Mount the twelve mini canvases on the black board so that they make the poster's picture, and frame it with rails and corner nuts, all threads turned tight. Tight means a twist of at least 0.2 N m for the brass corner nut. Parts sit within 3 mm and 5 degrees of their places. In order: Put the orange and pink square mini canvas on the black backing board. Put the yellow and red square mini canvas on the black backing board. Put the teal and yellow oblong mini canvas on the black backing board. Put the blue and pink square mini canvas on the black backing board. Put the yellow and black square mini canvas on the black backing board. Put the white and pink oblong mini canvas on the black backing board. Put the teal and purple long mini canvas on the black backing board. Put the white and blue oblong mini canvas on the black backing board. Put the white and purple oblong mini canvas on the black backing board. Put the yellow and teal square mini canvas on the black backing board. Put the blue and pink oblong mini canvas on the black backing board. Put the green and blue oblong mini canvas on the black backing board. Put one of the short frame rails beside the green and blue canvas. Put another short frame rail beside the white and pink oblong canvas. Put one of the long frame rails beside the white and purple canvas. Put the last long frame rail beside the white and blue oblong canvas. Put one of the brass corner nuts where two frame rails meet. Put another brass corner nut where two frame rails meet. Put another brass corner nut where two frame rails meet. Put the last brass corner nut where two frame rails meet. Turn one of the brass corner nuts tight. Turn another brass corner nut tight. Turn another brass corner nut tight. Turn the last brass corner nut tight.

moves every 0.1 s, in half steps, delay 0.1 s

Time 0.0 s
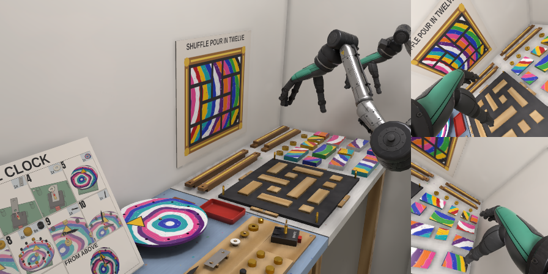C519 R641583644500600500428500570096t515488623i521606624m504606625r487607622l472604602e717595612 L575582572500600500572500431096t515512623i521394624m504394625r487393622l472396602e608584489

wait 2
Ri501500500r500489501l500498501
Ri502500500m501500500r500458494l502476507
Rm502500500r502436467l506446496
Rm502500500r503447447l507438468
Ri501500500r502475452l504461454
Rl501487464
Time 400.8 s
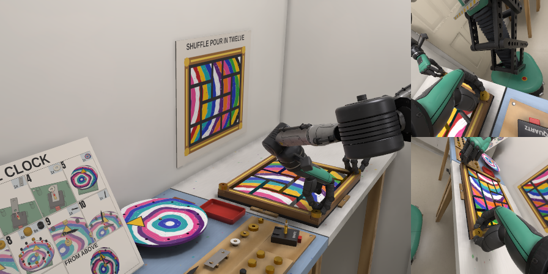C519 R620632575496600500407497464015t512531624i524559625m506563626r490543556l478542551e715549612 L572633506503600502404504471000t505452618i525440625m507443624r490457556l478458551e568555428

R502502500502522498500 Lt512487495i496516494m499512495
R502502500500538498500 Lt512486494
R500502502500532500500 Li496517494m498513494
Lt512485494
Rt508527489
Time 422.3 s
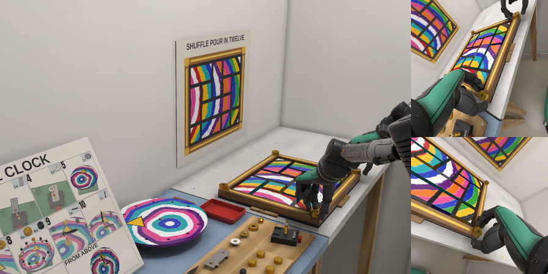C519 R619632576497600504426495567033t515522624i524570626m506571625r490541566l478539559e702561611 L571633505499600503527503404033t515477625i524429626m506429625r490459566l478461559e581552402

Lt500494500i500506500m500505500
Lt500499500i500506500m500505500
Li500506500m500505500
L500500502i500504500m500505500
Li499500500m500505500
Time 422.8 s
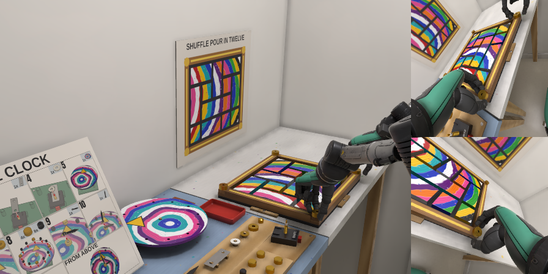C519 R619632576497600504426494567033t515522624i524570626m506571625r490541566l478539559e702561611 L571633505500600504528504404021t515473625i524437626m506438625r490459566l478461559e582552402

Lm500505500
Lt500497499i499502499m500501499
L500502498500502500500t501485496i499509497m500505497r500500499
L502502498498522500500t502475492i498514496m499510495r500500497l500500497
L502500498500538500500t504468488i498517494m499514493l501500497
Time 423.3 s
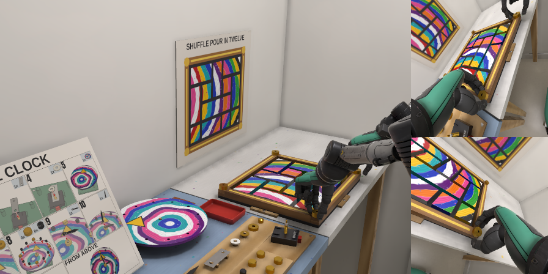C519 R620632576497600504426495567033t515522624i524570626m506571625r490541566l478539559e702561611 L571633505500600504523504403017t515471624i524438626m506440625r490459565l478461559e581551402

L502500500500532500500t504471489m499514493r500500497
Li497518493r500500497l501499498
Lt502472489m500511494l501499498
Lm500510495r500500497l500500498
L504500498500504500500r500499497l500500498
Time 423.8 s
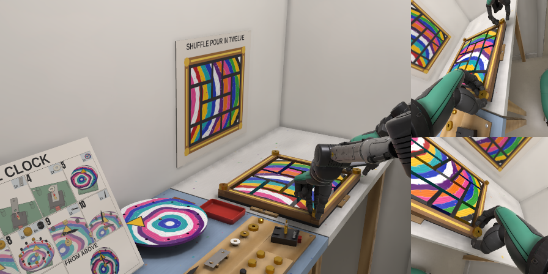C519 R619632576497600504426495567033t515522624i524570626m506571625r490541566l478539559e702561611 L571633505500600504509504400015t516470624i523438626m506442624r490459561l479460554e581551403

L504500498500522500500
L504500498500538500500r500499497l500499498
L504500500500532498500
hold
Lt499472489i498520493r500499499l500499499
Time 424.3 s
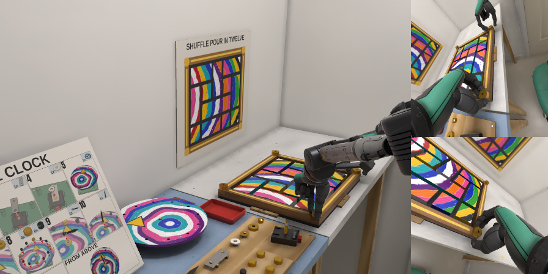C519 R619632576497600504426495567033t515522624i524570626m506571625r490541566l478539559e702561611 L571633505501600504490504401014t518470624i523437626m506444624r490459557l478459552e579551404

hold
L506500498500504500500
L506500498498522500500t497472489m500509496r500499499
L506500498498540500500
L508500499500534500500
hold
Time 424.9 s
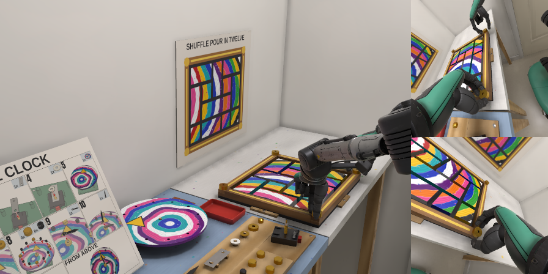C519 R619632576497600504426495567033t515522624i524570626m506571625r490541566l478539559e702561611 L570633505502600504474504404014t518470624i524436627m506445624r490457556l478458551e578551406

Lt495472489i497521492m500506497
hold
L508500497498506500500
L508500499498524500500
L508500499498540500500
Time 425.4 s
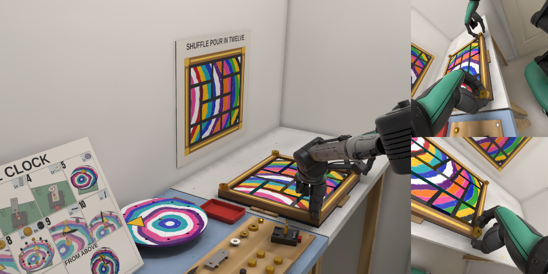C519 R619632576497600504426495567033t515522624i524570626m506571625r490541566l478539559e702561611 L570633505501600504470504405014t519470624i523436627m506445624r490457556l478458551e577551407

L508500497500534498500t494472489i498522491
Lt505478492i497526490m500505498
Lt509487495i498520493m499509496
Ri500501499 Li496518494
Lt510488495i494517494m499513494
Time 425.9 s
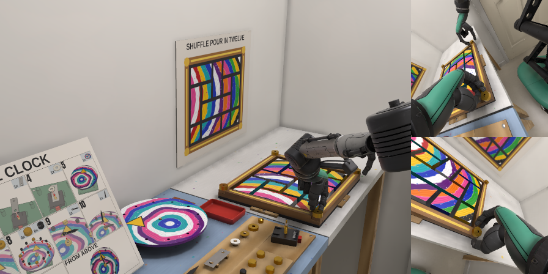C519 R620632577497600504426495567033t515522624i524570626m506571625r490541566l478539559e702561611 L571633507502600505453505412000t508451618i527442626m506445625r490457556l478458551e576552410

R498496496t500498500i500503500m500502500
R498478498t500493500i500508500m500508500 L501504488t508501501i497507497m500504497r500501502l500501501
R500458498t500487500i500513500m500513500 Lt503524506i498489500m500487500r500501504l501503503
R500440498t500488500i500512500m500512500 Lt502538507i498475500m500475500r500503507l501502507
R500434498498502498500 L503500486t505542507i499476499m500478500r500502508
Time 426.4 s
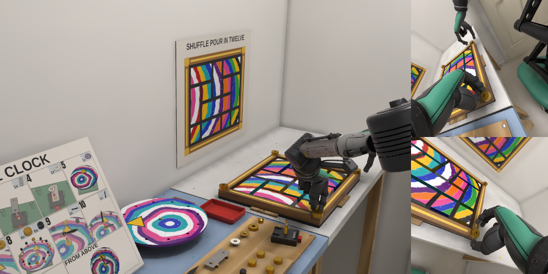C519 R619626576497600504426495567052t515514625i524580625m506581625r490541566l478539559e703558612 L571632506502600505453505412000t508452618i525437626m507438625r490458559l478460553e576552410

R496438498496504496500 L503478490t508542503i499481499m500482500l500500505
R496450502496506494500e492476505 L500446496t506518500i499493499l500500502
R498472502 L501422492498502502500t502504500l500500501
L503412482496502502500t500496500r500500501
L505408466494502502500t499495500
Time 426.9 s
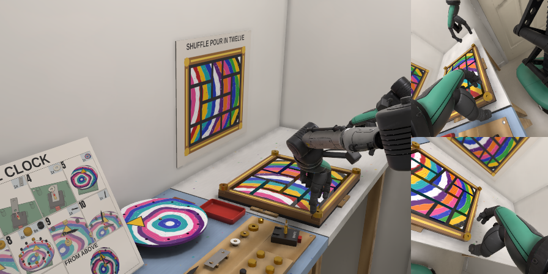C519 R619614576500600502428498569062t515508625i524585625m506585625r490541566l478539559e702554613 L572621504502600504452504412066t516496624i524415625m507415625r490460566l478461559e579548405

L506410454494502502500
L505422456494504504500
L505438464
L504464480
hold
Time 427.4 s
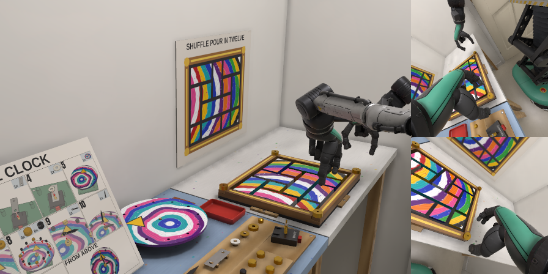C519 R619615576500600502428498569062t515508625i524585625m506585625r490541566l478539559e702554613 L573601494499600500451499413062t515492624i524415625m507415625r490460566l479461559e586544396

L500498500
hold
hold
hold
hold
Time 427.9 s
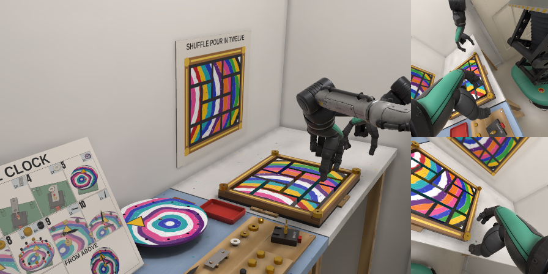C519 R619615576500600502428498569062t515508625i524585625m506585625r490541566l478539559e702554613 L573601493500600499450499413062t515492624i524415625m507415625r490460566l479461559e586544396

hold
hold
hold
hold
hold
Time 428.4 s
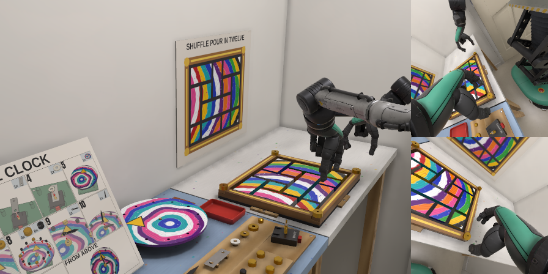C519 R619615576500600502428498569062t515508625i524585625m506585625r490541566l478539559e702554613 L573601494500600499450499413062t515492624i524415625m507415625r490460566l478461559e586544396

done
